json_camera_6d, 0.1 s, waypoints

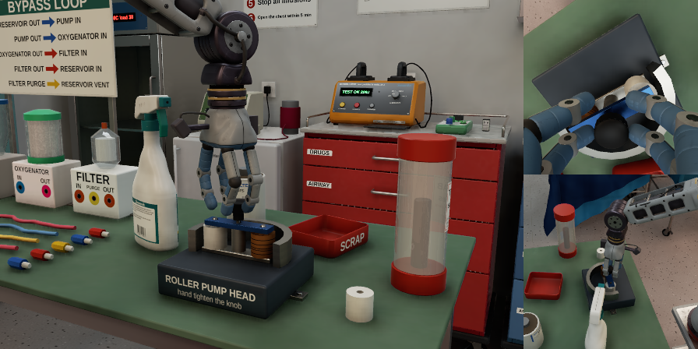R -52 43 820, 1 98 20, -56 -16 81, 28, tips 18 -22 146, 18 22 147, -18 24 147, -18 -24 147. Base. Camera 352, 0 -98 -20
{"arm": {"position": [-0.052, 0.043, 0.820], "rotation": [-0.828, 0.117, -0.548, -0.560, -0.161, 0.813], "gripper": 0.028, "thumb": [0.018, -0.022, 0.146], "index": [0.018, 0.022, 0.147], "middle": [-0.018, 0.024, 0.147], "ring": [-0.018, -0.024, 0.147]}, "base": [0.000, 0.000, 0.000]}

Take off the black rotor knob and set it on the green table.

{"arm": {"position": [-0.049, 0.044, 0.816], "rotation": [-0.629, 0.163, -0.760, -0.778, -0.123, 0.617], "gripper": 0.028, "thumb": [0.018, -0.022, 0.146], "index": [0.018, 0.022, 0.147], "middle": [-0.018, 0.021, 0.147], "ring": [-0.018, -0.021, 0.147]}, "base": [0.000, 0.000, 0.000]}
